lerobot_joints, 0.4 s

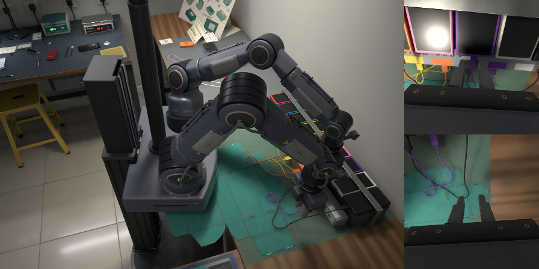R joints -3 27 -12 109 -21 44 -7, 432 -269 142, 0 0 -100, 26 -97 0, 26. L joints -34 69 -6 61 -14 61 56, 544 -92 105, 2 1 -100, 28 -96 0, 23. Torso joints 553. Base. Camera 147 -798 998, -2 70 -71, 100 1 -2
{"right_j1.pos": -3.4, "right_j2.pos": 26.8, "right_j3.pos": -12.1, "right_j4.pos": 108.7, "right_j5.pos": -21.1, "right_j6.pos": 44.1, "right_j7.pos": -7.3, "right_grip.pos": 23, "left_j1.pos": -34.0, "left_j2.pos": 68.8, "left_j3.pos": -6.3, "left_j4.pos": 61.2, "left_j5.pos": -14.3, "left_j6.pos": 60.6, "left_j7.pos": 55.5, "left_grip.pos": 21, "t1.pos": 552.7, "forward.pos": 0.0, "left.pos": 0.0, "turn_left.pos": 0.0}

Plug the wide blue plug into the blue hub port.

{"right_j1.pos": -19.9, "right_j2.pos": 28.9, "right_j3.pos": -16.7, "right_j4.pos": 114.0, "right_j5.pos": -18.4, "right_j6.pos": 41.3, "right_j7.pos": 27.0, "right_grip.pos": 21, "left_j1.pos": -27.5, "left_j2.pos": 55.7, "left_j3.pos": -2.2, "left_j4.pos": 79.0, "left_j5.pos": -20.3, "left_j6.pos": 55.2, "left_j7.pos": 32.2, "left_grip.pos": 23, "t1.pos": 552.7, "forward.pos": 0.2, "left.pos": 0.1, "turn_left.pos": 0.0}
